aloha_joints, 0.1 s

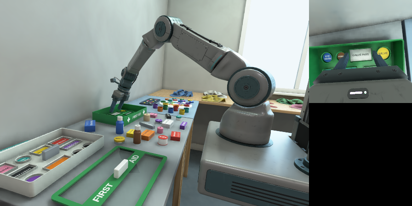R joints 20 55 -9 77 29 32 -45, 703 -268 838, 37 -1 -93, -2 -100 0, 73. Torso joints 506. Base. Camera 155 599 1097, 33 -92 -20, -94 -35 6
[0.349, 0.955, -0.154, 1.336, 0.514, 0.557, -0.792, 0.66, 0.506, 0.000, 0.000, 0.000]

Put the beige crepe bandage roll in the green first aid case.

[0.349, 0.955, -0.155, 1.336, 0.514, 0.557, -0.792, 0.76, 0.506, 0.000, 0.000, 0.000]
